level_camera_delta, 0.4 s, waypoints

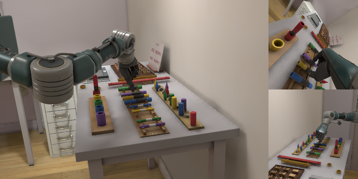R -32 308 1027, 25 97 5, -18 0 98, 14, tips 15 27 124, 15 67 125, 7 43 74, -10 40 66, -22 39 59. Base. Camera 1177, -2 30 95, 100 7 0

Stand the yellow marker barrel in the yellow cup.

R500540499499501501501t500500500i500500500m500500500r500500500l500500500 B500500500
